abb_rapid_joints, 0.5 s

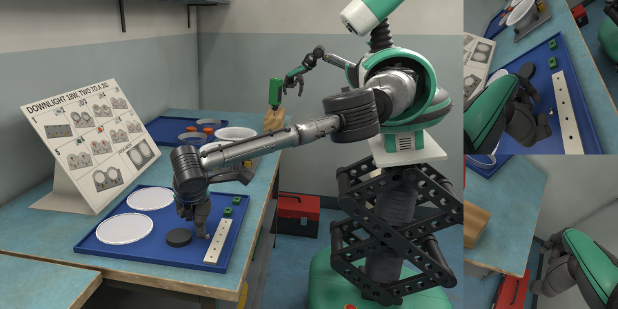R joints 141 124 -108 122 -106 75 -172, 383 -518 899, 1 -1 -100, 99 -17 1, 35, tips 15 13 125, 15 81 125, 6 43 74, -10 40 66, -22 39 59. L joints 104 71 -109 44 140 -87 -106, 482 564 798, -1 0 -100, -31 95 0, 10, tips 17 -29 106, 17 -65 108, 6 -43 74, -10 -40 66, -22 -39 60. Torso joints 158. Base. Camera 263 1178 1229, 22 -91 -36, -97 -24 0
T_ROB_R: MoveAbsJ [141.3,124.3,-108.0,121.9,-106.3,75.3,-171.9], vmax, fine, tool0;
T_ROB_R: g_MoveTo 34.7;
T_ROB_R: Set_thumb [14.5,12.5,124.8];
T_ROB_R: Set_index [14.6,80.9,125.3];
T_ROB_R: Set_middle [6.1,43.5,74.5];
T_ROB_R: Set_ring [-9.7,40.1,66.4];
T_ROB_R: Set_little [-21.6,39.1,59.4];
T_ROB_L: MoveAbsJ [104.1,71.3,-108.7,44.1,139.7,-86.7,-105.8], vmax, fine, tool0;
T_ROB_L: g_MoveTo 10.4;
T_ROB_L: Set_thumb [17.4,-28.9,106.1];
T_ROB_L: Set_index [17.4,-65.3,107.8];
T_ROB_L: Set_middle [6.2,-43.4,74.2];
T_ROB_L: Set_ring [-10.1,-40.2,66.4];
T_ROB_L: Set_little [-21.5,-39.1,60.0];
Set_torso [158.5];
Set_base [0.0,0.0,0.0];

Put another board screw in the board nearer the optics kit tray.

T_ROB_R: g_MoveTo 34.9;
T_ROB_R: Set_thumb [15.3,11.5,124.7];
T_ROB_R: Set_index [15.2,80.2,125.6];
T_ROB_R: Set_middle [6.1,43.6,74.8];
T_ROB_R: Set_ring [-9.8,41.0,65.8];
T_ROB_R: Set_little [-21.4,39.2,59.4];
T_ROB_L: MoveAbsJ [101.3,68.7,-108.0,39.5,139.2,-92.0,-114.9], vmax, fine, tool0;
T_ROB_L: g_MoveTo 10.6;
T_ROB_L: Set_thumb [17.4,-28.7,106.1];
T_ROB_L: Set_index [17.0,-65.3,107.7];
T_ROB_L: Set_middle [6.1,-43.1,74.1];
T_ROB_L: Set_ring [-10.1,-40.1,66.8];
T_ROB_L: Set_little [-21.3,-39.1,60.4];
